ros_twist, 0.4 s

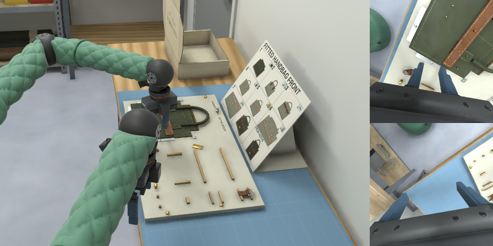R 637 75 248, 0 0 -100, 0 100 0, 110. L 561 606 73, 0 0 -100, 76 65 -1, 35. Base. Camera 865 -775 1101, -13 80 -58, 98 18 4

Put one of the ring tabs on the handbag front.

right_twist: {linear: {x: 0.000, y: 0.000, z: 0.000}, angular: {x: 0.00, y: 0.00, z: 0.00}}
right_gripper: {position: 0.110}
left_twist: {linear: {x: 0.003, y: -0.067, z: -0.006}, angular: {x: 0.00, y: 0.00, z: -1.34}}
left_gripper: {position: 0.035}
cmd_vel: {linear: {x: 0.000, y: 0.000}, angular: {z: 0.000}}
